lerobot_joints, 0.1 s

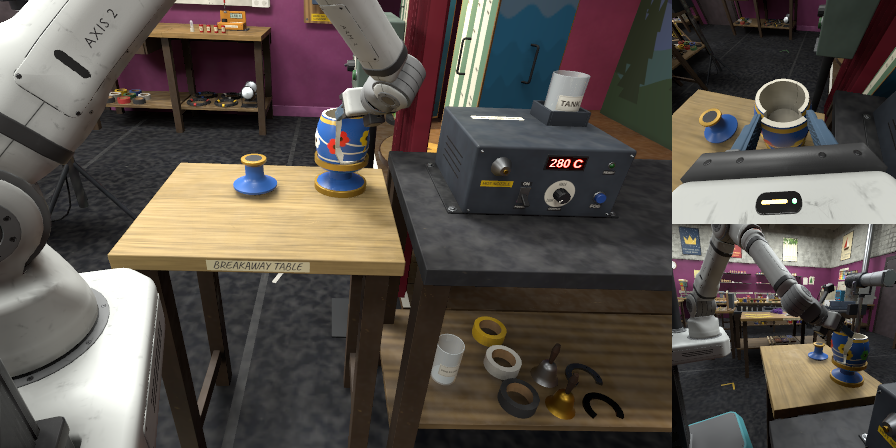R joints 67 39 95 82 55 -129, 479 -525 207, 87 1 -49, 4 -100 4, 63. Torso joints 544. Camera -360 -228 465, 82 -26 -52, -28 -96 4
{"j1.pos": 67.0, "j2.pos": 39.4, "j3.pos": 95.1, "j4.pos": 81.6, "j5.pos": 54.8, "j6.pos": -128.8, "grip.pos": 57, "t1.pos": 543.7}

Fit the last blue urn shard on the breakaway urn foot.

{"j1.pos": 66.8, "j2.pos": 39.7, "j3.pos": 95.3, "j4.pos": 82.5, "j5.pos": 54.6, "j6.pos": -129.9, "grip.pos": 49, "t1.pos": 543.6}
